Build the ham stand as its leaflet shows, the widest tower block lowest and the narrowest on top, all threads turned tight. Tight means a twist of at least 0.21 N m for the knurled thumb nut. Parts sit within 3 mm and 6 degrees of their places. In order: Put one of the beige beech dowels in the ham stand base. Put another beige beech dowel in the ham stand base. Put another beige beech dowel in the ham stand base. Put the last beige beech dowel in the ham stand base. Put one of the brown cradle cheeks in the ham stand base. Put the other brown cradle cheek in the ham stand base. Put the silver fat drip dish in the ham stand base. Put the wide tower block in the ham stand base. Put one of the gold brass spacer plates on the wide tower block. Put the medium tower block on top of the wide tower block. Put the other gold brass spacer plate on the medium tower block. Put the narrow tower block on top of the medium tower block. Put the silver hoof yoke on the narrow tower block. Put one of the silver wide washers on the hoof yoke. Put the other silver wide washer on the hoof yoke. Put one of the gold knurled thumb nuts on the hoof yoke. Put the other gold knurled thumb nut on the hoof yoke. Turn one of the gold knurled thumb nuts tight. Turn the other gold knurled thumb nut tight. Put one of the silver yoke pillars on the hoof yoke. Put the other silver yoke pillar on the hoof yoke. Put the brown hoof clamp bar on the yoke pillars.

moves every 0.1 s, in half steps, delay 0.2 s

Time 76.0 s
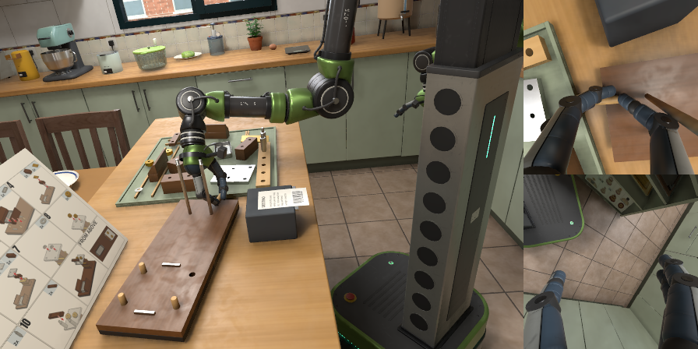C529 R624634563475591534447458573126t500425646i512574647m488574647e675542493 L458621450529596496460508409017t500519644i512499644m488471646e534571478

Lt500504500i500495500m500497499
Lt500505501i500495500m500496500
L502500501t500514501i500480501m500489500
Lt500517501i500479501m500492500
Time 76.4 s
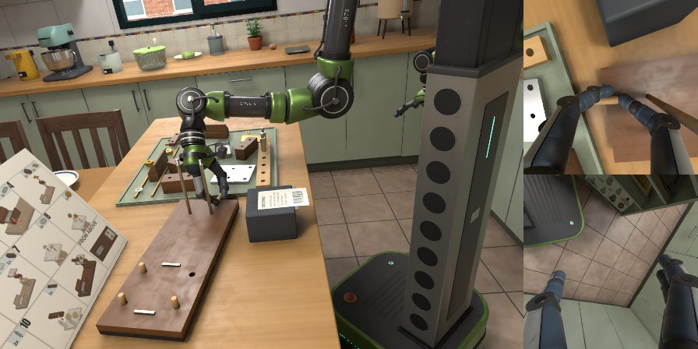C529 R624634563475591534447458573126t500425646i512574647m488574647e675542493 L458621450529596496460509409020t500519644i512496645m488468646e534571478

L500498500t500519501i500478501m500496500
L500488500t500515501m500502500
L500476500t500511501m500505500
L500464500m500507501
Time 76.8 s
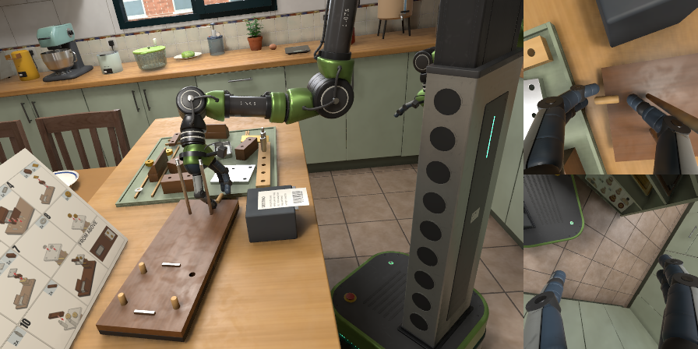C529 R624634563475591534447458573126t500425646i512574647m488574647e675542493 L458620450529596496460509409046t500532644i512476646m488460646e534571478

L503460499t500499500m500506500
L504468500t500496500
Lt500494501
Lt500495500
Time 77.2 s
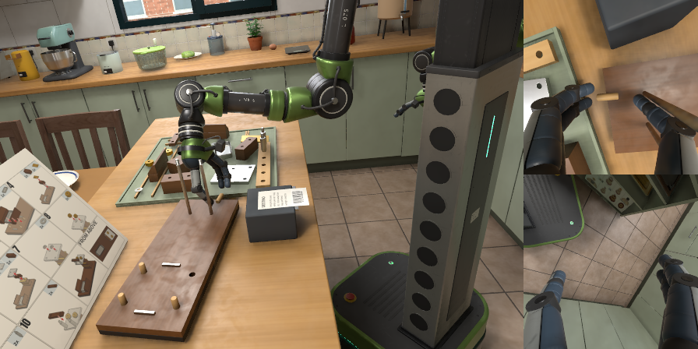C529 R623634563475591534447458573126t500425646i512574647m488574647e675542493 L458616450529596497460509409055t500540645i512469646m488467647e534571478

Lt500495500m500501500
L500498500
hold
hold
hold
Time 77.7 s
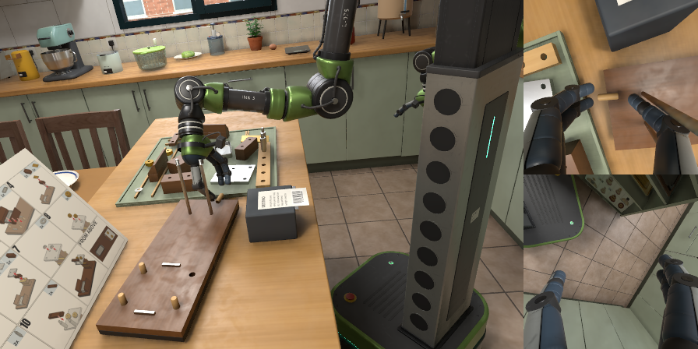C529 R623634563475591534447458573126t500425646i512574647m488574647e675542493 L458614450529596497460509409048t500534646i512469646m488468646e534571478

L501500507494508499500t500492500i500507500m500507500
L502500513487520495500t500488500i500511500m500512500
L501502523474536493500t500488500i500511500m500512500
L504502531465552493500t500496499i500502500m500503500
L504502539456564493500t500489496i500508498m500508498
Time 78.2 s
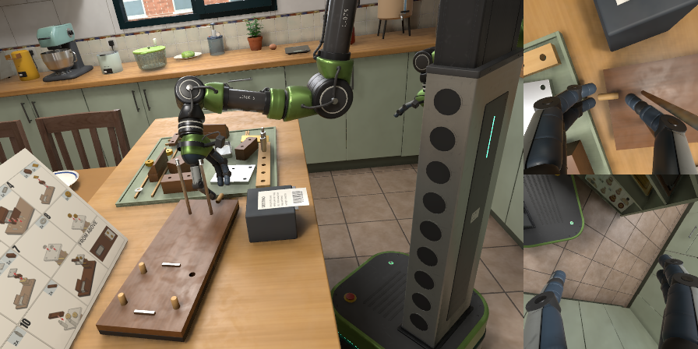C529 R623634563475591534447458573126t500425646i512574647m488574647e675542493 L458614450529595495458508409040t500529646i512472646m488471646e534571478

L506502544451574494500t500497499i500501500m500502500
L505502546447578497500t500490497i500507498m500508498
L505502546445580500500t500503502i500500501m500500501
L506504544448576504500t500498500i500503500m500503500
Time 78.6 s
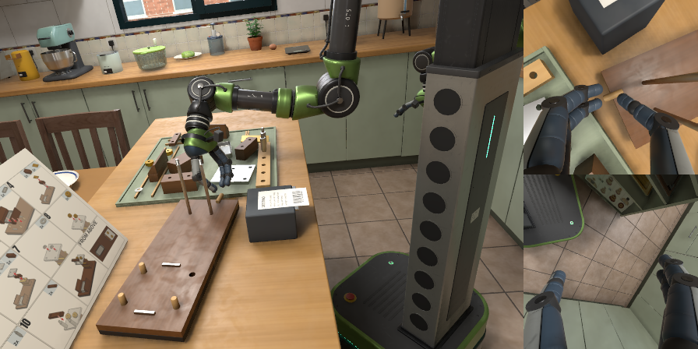C529 R623634563475591534447458573126t500425646i512574647m488574647e675542493 L458615454528591470436495423020t500518644i512481645m488481646e541572480

L505506541453570507500t500506502i500498501m500497501
L505512534464558508500i500499501
L502514526474544507500
L501514516
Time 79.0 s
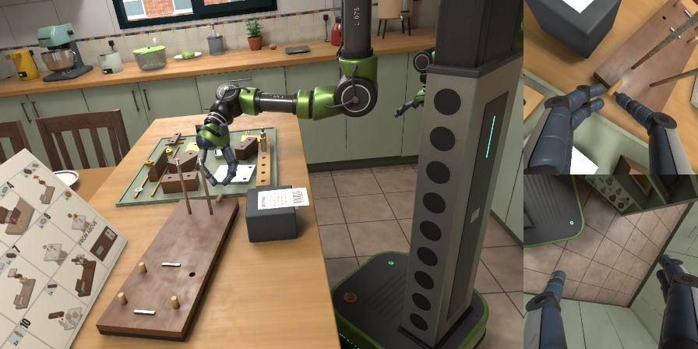C529 R623634563475591534447458573126t500425646i512574647m488574647e675542493 L459615461506576436410476463015t500516644i512483646m488484646e553572477

L500508509492514502500
hold
hold
hold
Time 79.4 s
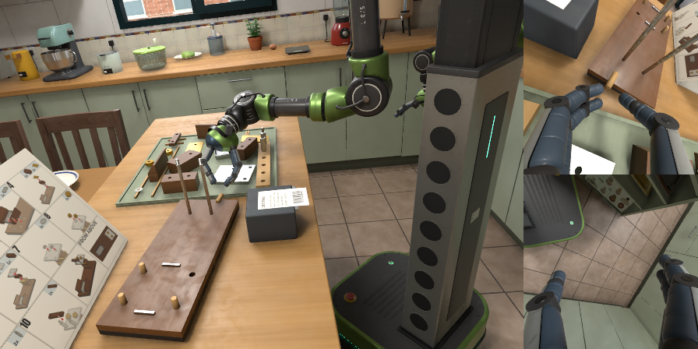C529 R624634563475591534447458573126t500425646i512574647m488574647e675542493 L459617464491568428406470484021t500520645i512482647m488482646e559571475

hold
hold
hold
L501500498
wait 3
L502508492500504500500
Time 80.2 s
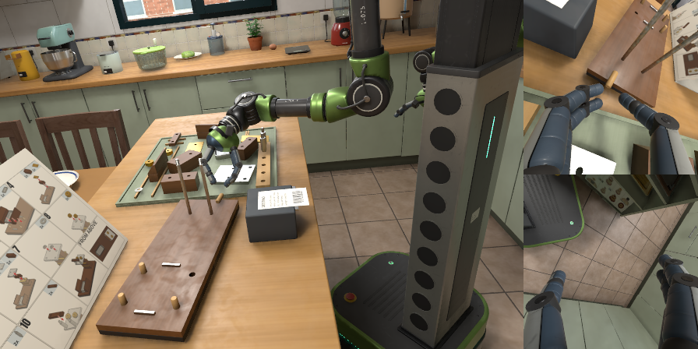C529 R623634563475591534447458573126t500425646i512574647m488574647e675542493 L459617464490568427406470485021t500520645i512482647m488482646e559571474

L504518484500508500500
L504528475500510500500
L503532470500508500500
L501532469
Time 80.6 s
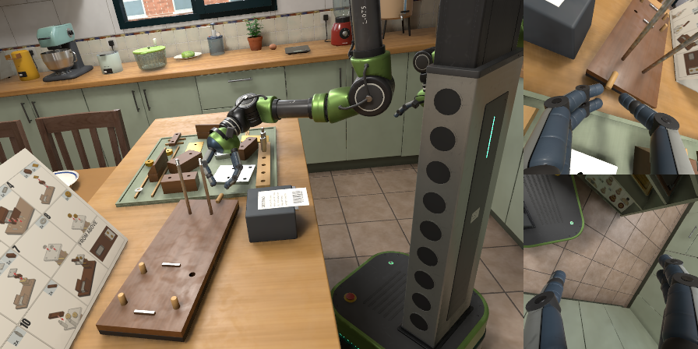C529 R623634563475591534447458573126t500425646i512574647m488574647e675542493 L459618463489568428405470487021t500520645i512482647m488482646e560571474

L497528471
L497518480500502500500
hold
L500504496
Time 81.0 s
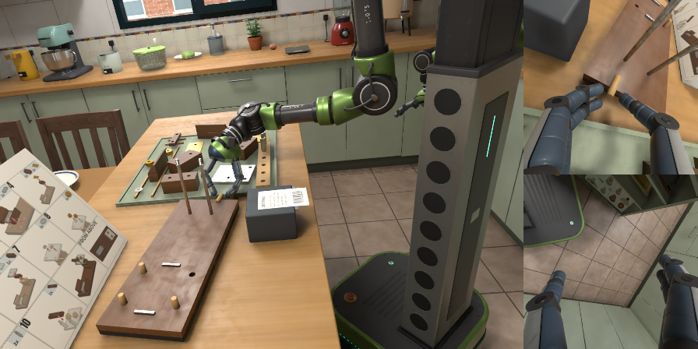C529 R624634563475591534447458573126t500425646i512574647m488574647e675542493 L459623458487568428405470489021t500520645i512482647m488482646e563571474

hold
hold
hold
Lt500496500i500505500m500504500
hold
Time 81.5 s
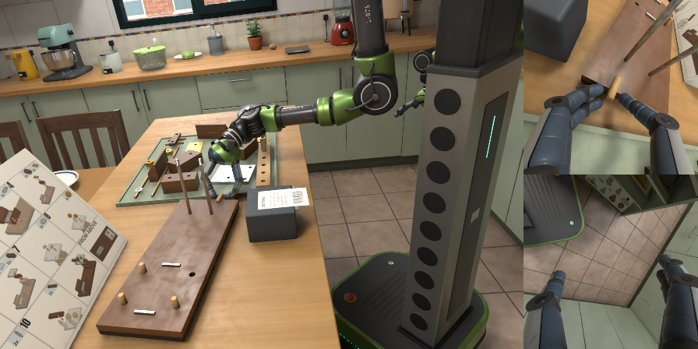C529 R624634563475591534447458573126t500425646i512574647m488574647e675542493 L459624457486568428405470490021t500520645i512482647m488482646e563571475

Li500505500m500504500
Lt500496500i500505500m500504500
Lt500496500m500504500
Lm500504500
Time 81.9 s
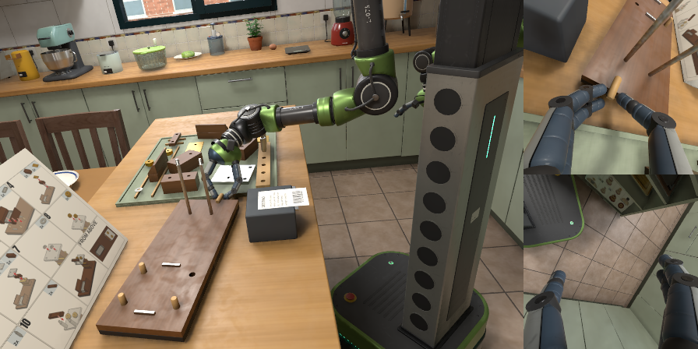C529 R623634563475591534447458573126t500425646i512574647m488574647e675542493 L459624457486568428405470490013t500516645i512486647m488485646e563571474

Lt500496499i500505499m500504499
Lt500490495i500510496m500508497
Lt500485493i500513494m500511495
Lt500489495i500511495m500507497
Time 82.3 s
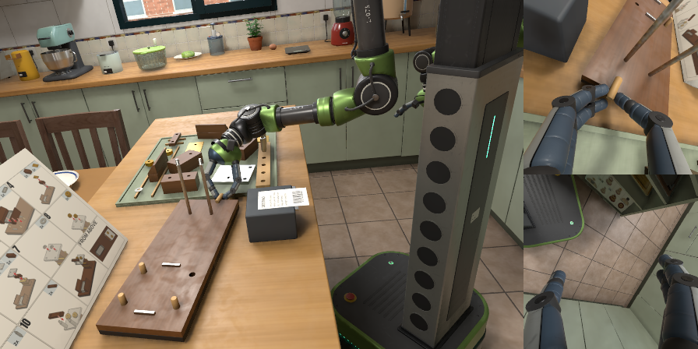C529 R624634563475591534447458573126t500425646i512574647m488574647e675542493 L459624457486568428405470490007t500513645i512489647m488489646e563571474

Lt500491497i500513495
Lt500494498i500512495
Lm500500501
Lt500495498i500511496m500499501
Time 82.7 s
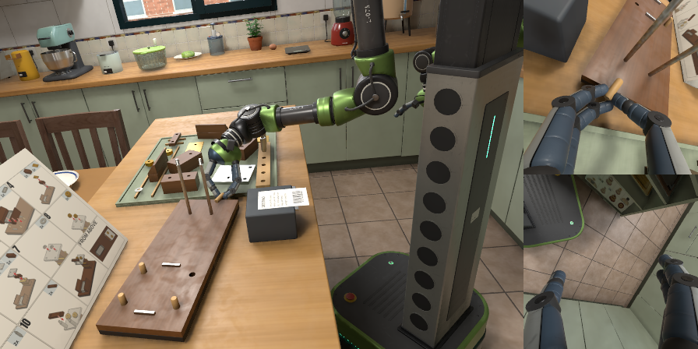C529 R623634563475591534447458573126t500425646i512574647m488574647e675542493 L459624457486568428405470490000t500509643i512488647m488497643e563571474

Lt500496499i500510496m500498501
L500490500t500498499i500509497m500497501
L500470500i500508497
L505440496503496499500t500498499m500497501
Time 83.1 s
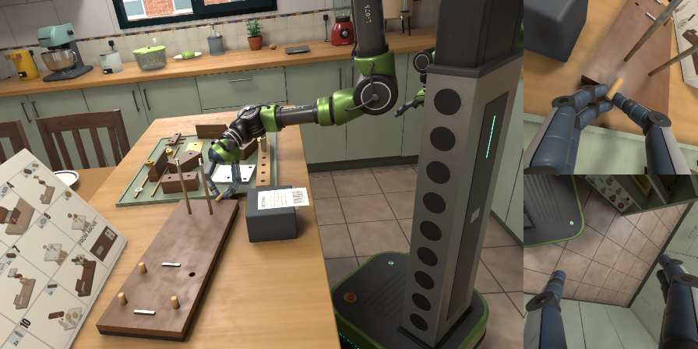C529 R623634563475591534447458573126t500425646i512574647m488574647e675542493 L459624457486568428405470490000t500510644i512488647m488496644e563571474

L514406487505490498500
L531386467514478499500t500496499i500509496m500499500
L555378443528462499500m500501499
L571388422538446500500t500495498i500509496
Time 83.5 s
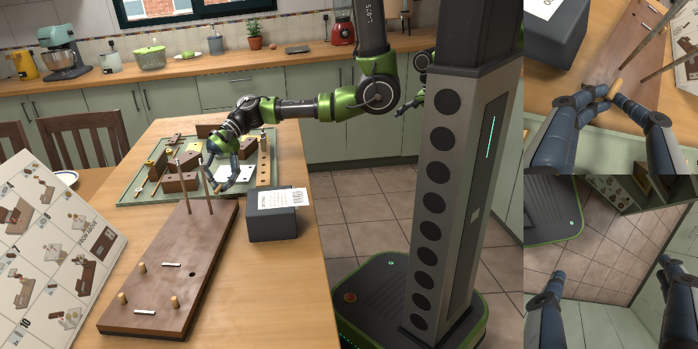C529 R623634563475591534447458573126t500425646i512574647m488574647e675542493 L459615456488569429405471487002t500511644i512489647m488493645e564570474

L579406411548434503500t500494498m500502500
L577428405553428508500m500501500
L569446405554426513500i500510496m500501500
L559458407551424518500
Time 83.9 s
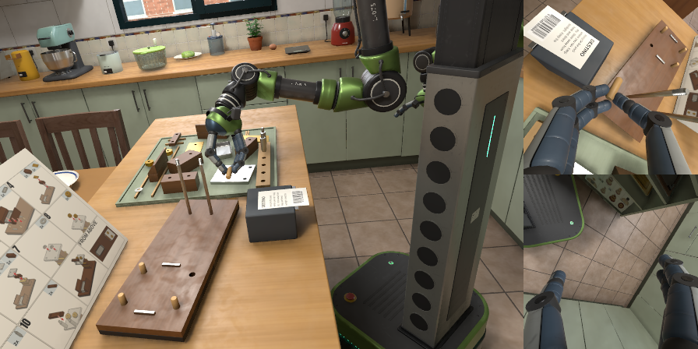C529 R624634563475591534447458573126t500425646i512574647m488574647e675542493 L468600447503580440411475462002t500511644i512489646m488494644e567570477

L546468409549424524500t500495498i500509497
L534476410546424529500t500496498i500508497m500499500
L525482411544424532500t500496499m500499501
L513486412541424538500t500497499i500508497
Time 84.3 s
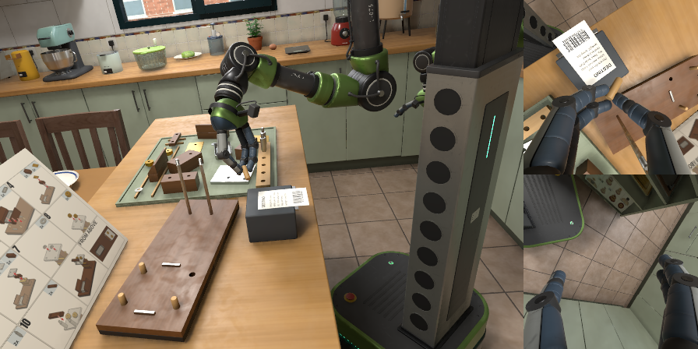C529 R623634563475591534447458573126t500425646i512574647m488574647e675542493 L478593431514595473439487422001t500511644i512489647m488495644e561571482

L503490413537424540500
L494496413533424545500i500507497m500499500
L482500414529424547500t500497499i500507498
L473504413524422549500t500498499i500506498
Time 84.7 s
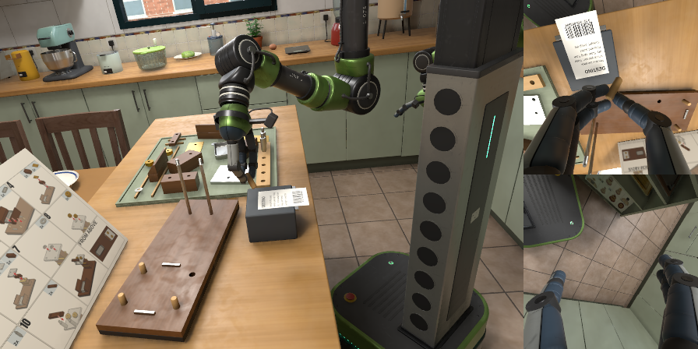C529 R623634563475591534447458573126t500425646i512574647m488574647e675542493 L480591420503600496471497404002t500511645i512489647m488494645e550572481

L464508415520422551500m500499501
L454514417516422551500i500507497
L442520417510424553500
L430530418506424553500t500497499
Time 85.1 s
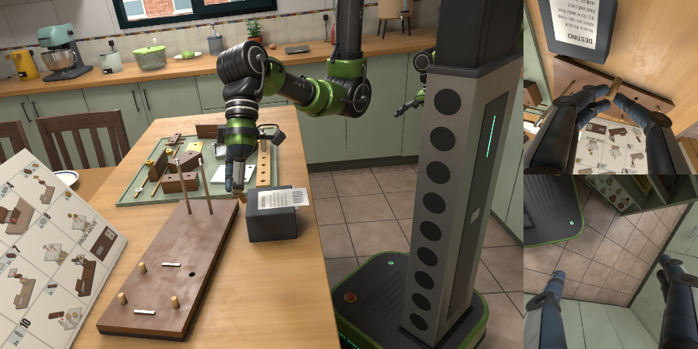C529 R623634563475591534447458573126t500425646i512574647m488574647e675542493 L475592406473596507515511402003t500512645i512489647m488493645e544572475

L420542417500422552500
L414560423496426550500
L413578433493434544500
L426586452493450535500
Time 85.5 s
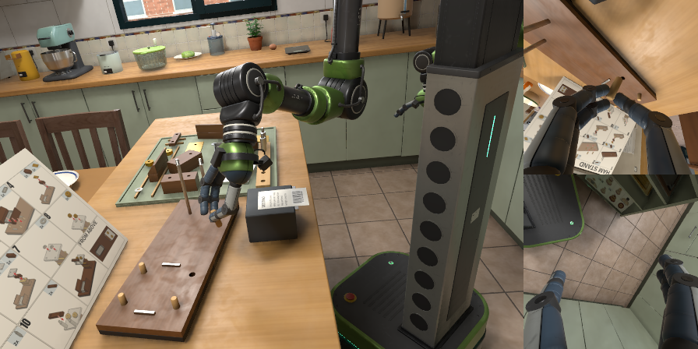C529 R623634563475591534447458573126t500425646i512574647m488574647e675542493 L465596395450587497544523413003t500512645i512490646m488493646e541571471

L449582473493468521500
L473562488495484513500
L488538498
hold
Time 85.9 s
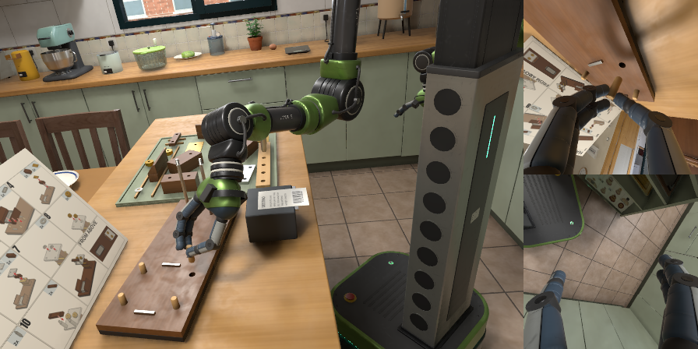C529 R623634562475591534447458573126t500425646i512574647m488574647e675542493 L453607385438575478563532429003t500512645i512490646m488493646e538571470

hold
hold
hold
hold
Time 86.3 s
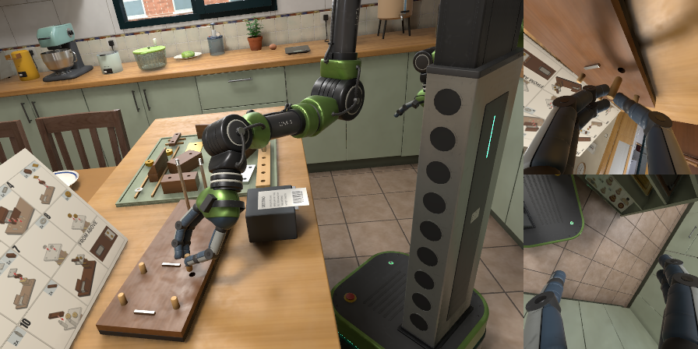C529 R623634563475591534447458573126t500425646i512574647m488574647e675542493 L451612385436573476564532430003t500512645i512490646m488493646e538571470

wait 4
L501498503506500497500
L501500503510502494500
L500506500514502491500
L500512500513502493500
L502520501
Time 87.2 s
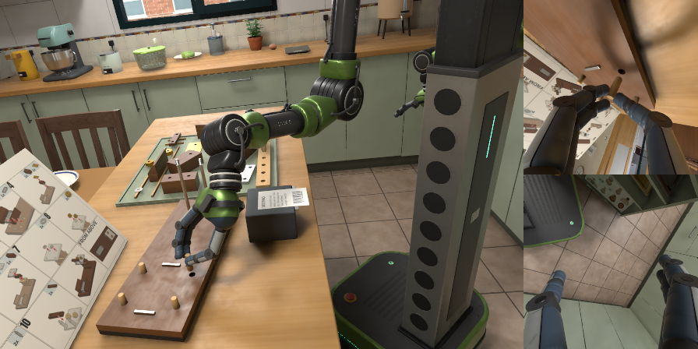C529 R623634563475591534447458573126t500425646i512574647m488574647e675542493 L451612385437575478564533431003t500512645i512490646m488493646e538571469

L502522501
L501528503
L501530503
L501524503
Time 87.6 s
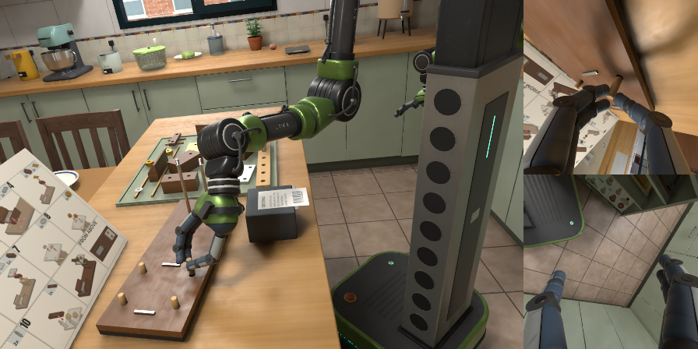C529 R623634562475591534447458573126t500425646i512574647m488574647e675542493 L451615385439577482564535432003t500512645i512490646m488493646e536570467

hold
hold
hold
hold
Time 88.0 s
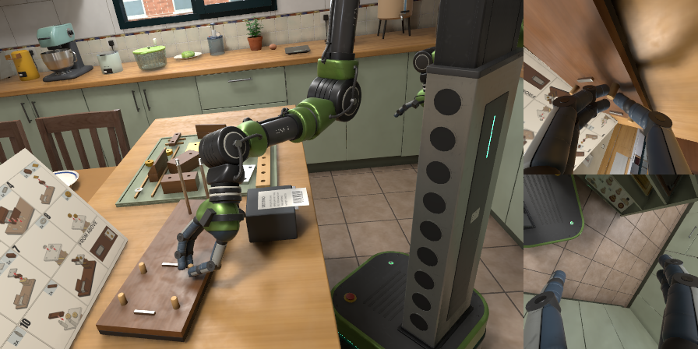C529 R623634563475591534447458573126t500425646i512574647m488574647e675542493 L451619385439577482564535432003t500512645i512490646m488493646e536570467

Lt500498500i500503499
L500498500t500501500i500501500
Lt500502500i500498500m500498500
L500494500t500503500i500497500m500497500
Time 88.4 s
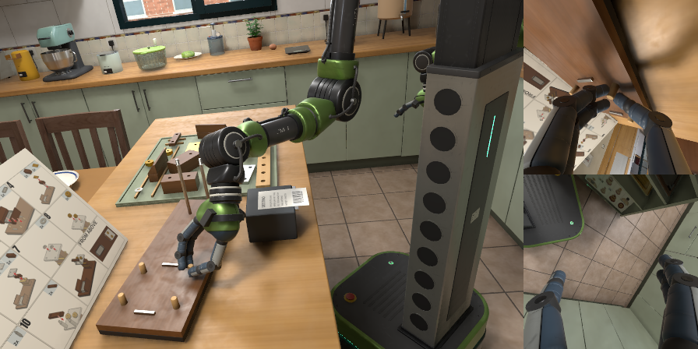C529 R623634563475591534447458573126t500425646i512574647m488574647e675542493 L451619385439577482564535432004t500512645i512490647m488493646e536570467

L500476500t500504500i500496500m500495500
L499452502498502499500t500508500i500491500m500490501
L493422505501512494500t500516500i500484500m500482501
L484402514501524485500t500513500i500485500m500483501
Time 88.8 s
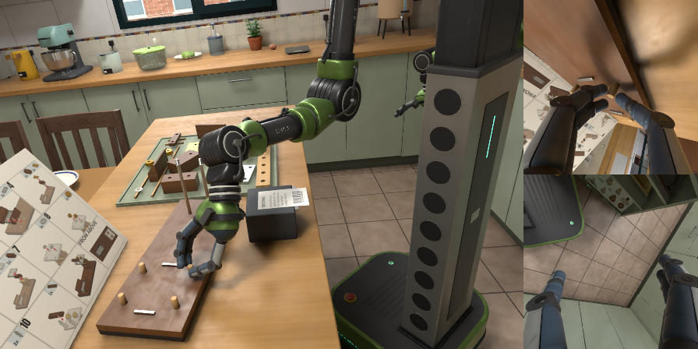C529 R623634563475591534447458573126t500425646i512574647m488574647e675542493 L451619385439577482564535432009t500515645i512487647m488490646e536570467

L463398539502544474500i500490500
L446406568503558465500
L426426601501568460500
L415446627501570460500
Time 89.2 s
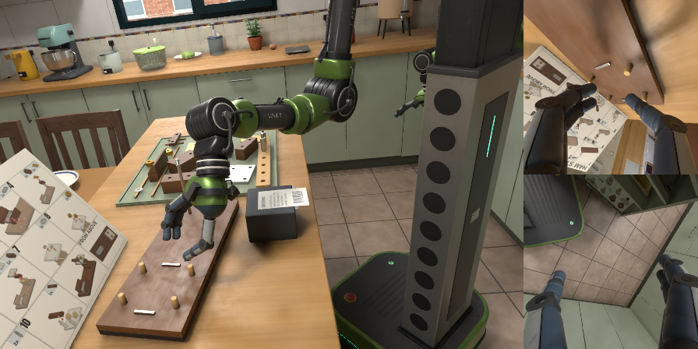C529 R623634563475591534447458573126t500425646i512574647m488574647e675542493 L449606386442581488560531426040t500529645i512472647m488473647e533570465

L411464645499564463500
L414476658497558467500
L420484664496550473500
L425488666494544477500
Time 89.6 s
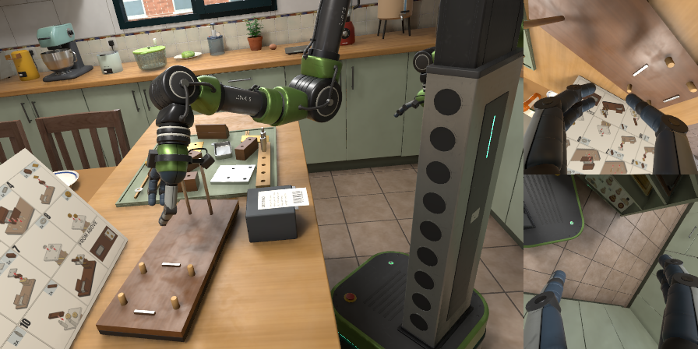C529 R623634562475591534447458573126t500425646i512574647m488574647e675542493 L436596406461592506533520408042t500530645i512471647m488471647e523567463

L432492670495538479500
L439494671494534481500
L446496675495530484500
L452498676496528486500
